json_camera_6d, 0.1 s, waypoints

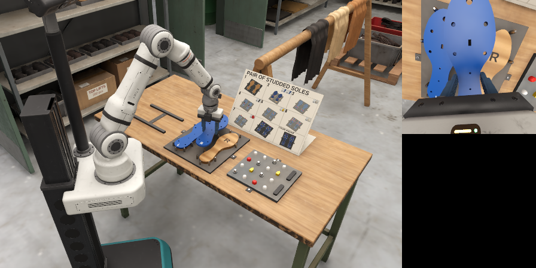R 44 -18 1621, 1 80 60, 93 22 -30, 52. Base. Camera 1022, 0 -80 -59
{"arm": {"position": [0.044, -0.018, 1.621], "rotation": [0.366, -0.562, 0.742, 0.931, 0.216, -0.295], "gripper": 0.052}, "base": [0.000, 0.000, 0.000]}

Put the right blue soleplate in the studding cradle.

{"arm": {"position": [0.072, 0.030, 1.582], "rotation": [0.579, -0.488, 0.653, 0.815, 0.344, -0.466], "gripper": 0.042}, "base": [0.000, 0.000, 0.000]}
